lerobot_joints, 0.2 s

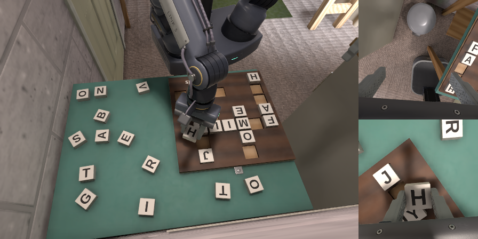R joints -4 23 -9 103 -34 49 64, 480 -294 78, 14 -15 -98, -73 -69 0, 41. L joints -17 25 -7 73 -17 87 13, 501 200 245, 0 0 -100, 0 -100 0, 110. Torso joints 481. Base. Camera 697 -434 615, -44 20 -88, 38 92 1
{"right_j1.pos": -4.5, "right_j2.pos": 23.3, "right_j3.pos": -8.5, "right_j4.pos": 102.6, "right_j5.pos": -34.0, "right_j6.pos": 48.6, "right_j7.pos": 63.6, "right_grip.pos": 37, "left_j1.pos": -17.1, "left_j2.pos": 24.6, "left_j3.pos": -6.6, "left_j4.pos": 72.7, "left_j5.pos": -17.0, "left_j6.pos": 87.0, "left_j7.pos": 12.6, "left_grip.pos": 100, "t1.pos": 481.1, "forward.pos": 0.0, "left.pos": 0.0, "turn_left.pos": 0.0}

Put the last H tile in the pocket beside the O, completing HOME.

{"right_j1.pos": -7.7, "right_j2.pos": 29.6, "right_j3.pos": -4.6, "right_j4.pos": 96.5, "right_j5.pos": -33.8, "right_j6.pos": 50.2, "right_j7.pos": 59.0, "right_grip.pos": 30, "left_j1.pos": -17.1, "left_j2.pos": 24.6, "left_j3.pos": -6.5, "left_j4.pos": 72.7, "left_j5.pos": -17.0, "left_j6.pos": 87.0, "left_j7.pos": 12.5, "left_grip.pos": 100, "t1.pos": 481.1, "forward.pos": 0.0, "left.pos": 0.1, "turn_left.pos": 0.0}
